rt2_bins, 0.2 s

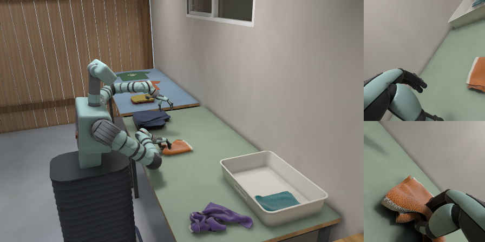R 456 80 23, 33 0 -94, 94 0 33, 9, tips 12 33 104, 18 55 105, 3 55 105. L 528 270 222, 14 -5 -99, -93 35 -15, 59, tips 13 -3 105, 18 -75 106, 4 -75 105. Base. Camera -59 -1574 939, 33 86 -38, 93 -37 -3

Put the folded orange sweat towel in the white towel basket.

0 130 128 138 128 127 128 255 128 128 128 128 128 128 128 128 128 128 128 128 128 128 128 65 128 128 128 128 128 128 128 128 128 128 128 128
